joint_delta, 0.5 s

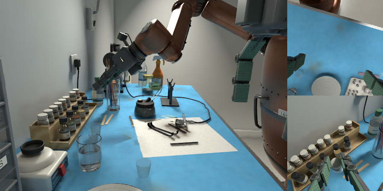R joints 126 43 -117 106 62 -71 -58, 781 -112 166, 70 -30 -65, -40 -92 0, 26. L joints 99 97 -68 116 -67 98 -136, 441 318 221, 0 0 -100, 0 100 0, 138. Torso joints 248. Camera 609 606 327, 2 -96 -27, -100 -3 3

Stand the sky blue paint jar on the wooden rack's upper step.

R461425489276609451475490 L499500499500500499500500 T501
